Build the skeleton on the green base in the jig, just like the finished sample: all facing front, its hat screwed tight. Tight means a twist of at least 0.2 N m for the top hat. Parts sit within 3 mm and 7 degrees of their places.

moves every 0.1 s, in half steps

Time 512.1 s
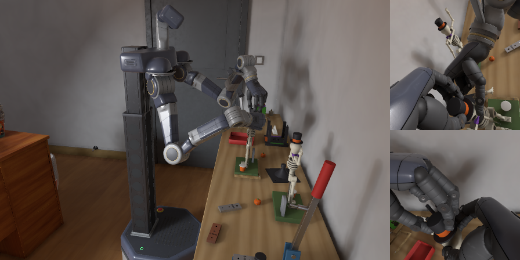C521 R566598547502542591600500498029t516524624i524569626m507567625r490543555l478542551e478625514 L566587548500600500462500592020t515472624i524437626m506436625r490460563l479461557e544591625

Lt504471489r500500497l501500498
Lt504470488i496518493m500515494r500500497l500500498
Lr500500497l500500498
Lt504469487l500500498
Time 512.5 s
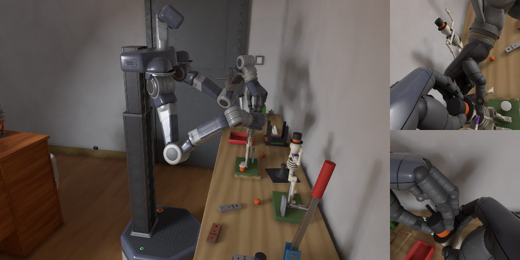C521 R566598547502542591600500498029t516524624i524569626m507567625r490543555l478542551e478625514 L566587548500600500462500592020t515471624i524437626m506436625r490460560l479460554e544591625

Lt504468487i497519493m499516493r500499497l500499498
L497498503500502500500t504467486i497520493l500499498
R500498500500494500500 L497498503500512500500i496520492
R500498500500488500500 L497498503502524499500t504466485m500517492r500499499l500499499
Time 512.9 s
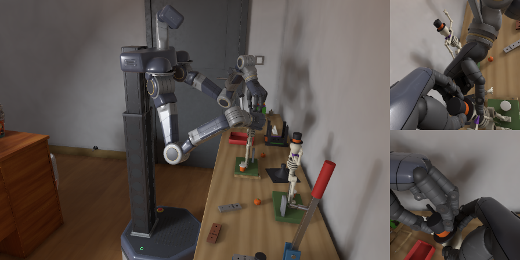C521 R566598547500542591600500500029t516524624i524569626m507567625r490543555l478542551e478625513 L565587548500600500466500594019t515471624i525437626m505437625r490459557l478459552e544591625

R502498499501486502500 L500498504502530499500t504464483i496522491m500518491
R502496499501486502500 L498498505500528500500t503463483i496523491r499498499
R500496500500492500500 L497498503500518500500m500517492
Rt507540484i498478492m498483493 Lt499464483
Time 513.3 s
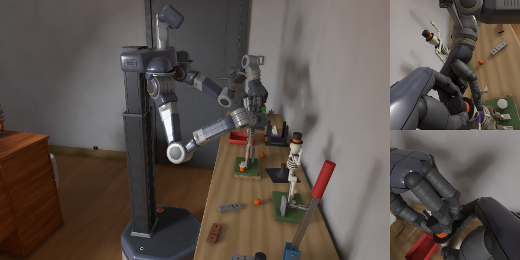C521 R566598547492541591600500509029t517523624i523568625m507566624r490543555l478542551e481623511 L566587548500600500483500599019t519471624i523436626m505438625r490457556l478458551e545590626

L495498504
hold
hold
Lt498464483i498524490
R498496501501494502500e508490483 L496498506500504500500
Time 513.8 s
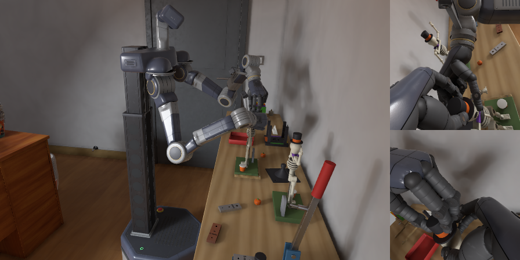C521 R566598547492541591600500509029t517523624i525568625m505565624r490543555l478542551e481623511 L566587548500600500484500599019t519471624i524436626m506437625r490457556l478458551e545590626

R500496500501488502500 L496498506501508502500
R500496500498486501500t506541483m501485493 L495498504501510502500t496464483i494522491
R500496500498486501500 L495498504500510500500
hold
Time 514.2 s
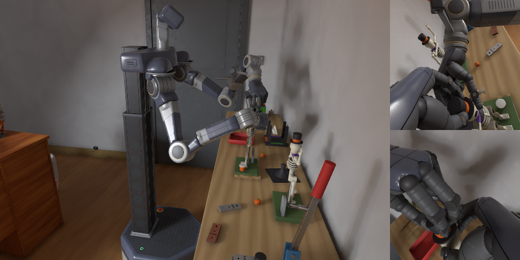C521 R566598547483542589598500518029t518522624i525567625m506565624r490543555l478542551e484620508 L566587548500600500489500599018t519470624i526437626m506437625r490457556l478458551e545589626

hold
R497496499500498500500 L498498505500504500500
R497496499500494500500 L498498505500508500500
R500494500500490500500 L498496505500512500500t495464483
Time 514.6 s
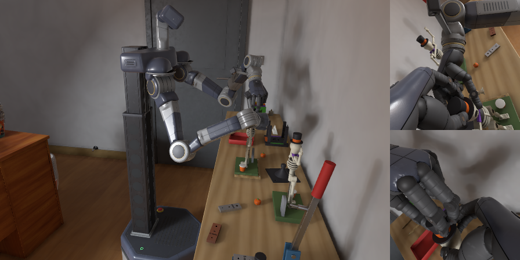C521 R566598547482542589598500520029t518522624i525567625m507565624r490543555l478542551e485620507 L565587548500600500492500600018t519470624i525437626m506437625r490457556l478458551e545589626

R500494500500490500500 L500496504503512501500
R497494499501490502500 L498498505503512501500
R497496499t504541483m499486494 L498498505500508500500
hold
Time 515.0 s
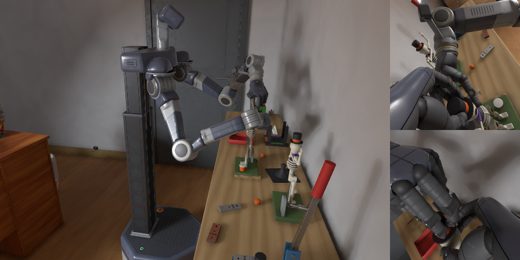C521 R566598547476541588597501526029t518522624i525568625m507565624r490543555l478542551e487618506 L566587548500600500500500600018t517470624i525437626m506436625r490457556l478458551e545588625

hold
hold
R497496499500494500500 L498498505502506499500
R498496501500490500500 L498498505502510499500t496465483
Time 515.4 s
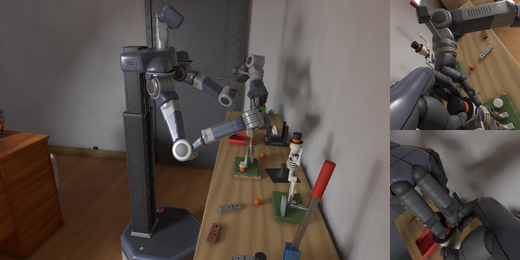C521 R566598547474541587596500528029t517522624i525568625m506565624r490543555l478542551e488618506 L565587548500600500502500600018t517470624i525437626m506436625r490457556l478458551e545588625

R498496501500490500500 L498498505502510499500
R498496501500490500500 L498498505500510500500
Rt503541483 L498498505500508500500
hold
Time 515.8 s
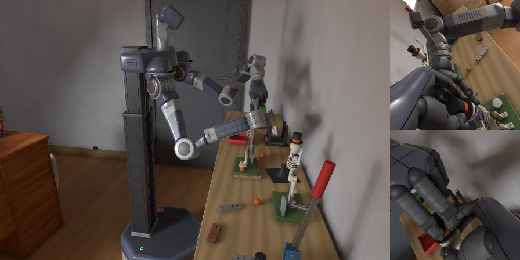C521 R566598547470541586595500532029t517523624i525568625m506565624r490543555l478542551e490616505 L565587548500600500508500600018t515470624i525437626m506436625r490457556l478458551e545587625

hold
Lt499469487i496520492m500517492
Lt498485495i498509497m500508497
R497496499 Lt500501500i499500500m499500500
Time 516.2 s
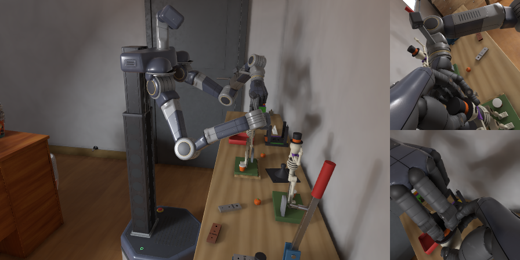C521 R566598547470541586595500532029t517523624i525568625m506565624r490543555l478542551e490616505 L565587548500600500508500600020t515471624i526437626m506435625r490457556l478458551e545587625

Lt500502500i499498500m500499500
Lt500503500i499498500m500498500
Lt499503500i500497500m500497500
Lt500507500i500491499m500492499r500501502l500501501
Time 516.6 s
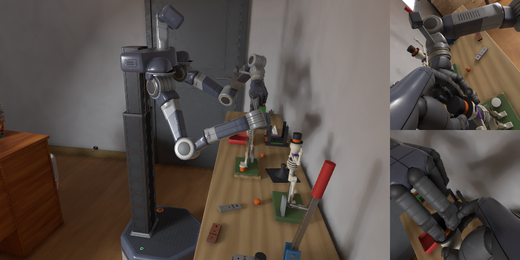C521 R566598547470541586595501533029t516523624i525567625m506565624r490543555l478542551e490616505 L566587549500600500508500600028t515474624i526432626m505431626r490457556l478458551e545587625

Li499492499m501492499r500502506l500500503
Li498495499m501496499r500501505l500501504
Lt500501501i498500500m501501500l501503504
Lr500500502l501502504
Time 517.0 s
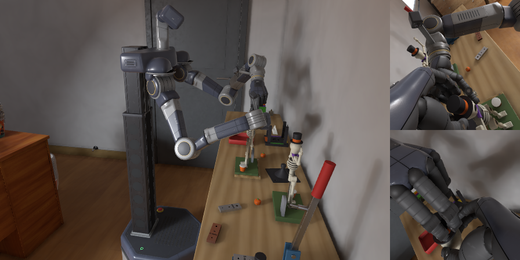C521 R566598547470541586594501533029t516523624i525567625m506565624r490543555l478542551e490616505 L566587549500600500508500600038t515479624i524426625m506426625r490459561l478461556e545587625

Rm500486495 Lr500500502l501501504
Li500501500r500500502
Lr500500502
Lr500500502
